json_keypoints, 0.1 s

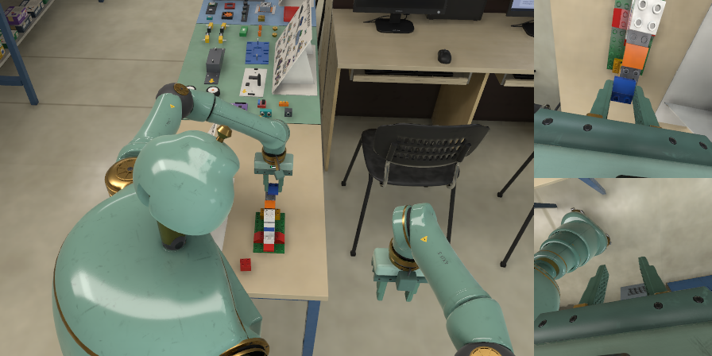R 424 -144 347, 0 -1 -100, 84 -54 1, 47. L 468 409 145, 0 0 -100, -83 56 0, 31. Base. Camera -77 -487 1213, 36 62 -70, 87 -50 0
{"right": {"points": [424.2, -142.0, 466.6, 396.0, -125.8, 346.4, 452.4, -161.6, 346.9]}, "left": {"points": [468.4, 408.6, 264.6, 447.3, 422.8, 144.6, 489.2, 394.6, 144.6]}, "base": [0.0, 0.0, 0.000]}

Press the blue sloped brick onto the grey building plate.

{"right": {"points": [423.9, -142.1, 466.7, 395.6, -125.8, 346.5, 452.0, -161.6, 346.9]}, "left": {"points": [467.8, 409.6, 263.6, 452.3, 420.7, 143.5, 484.7, 398.8, 143.7]}, "base": [-0.1, 0.2, -0.001]}
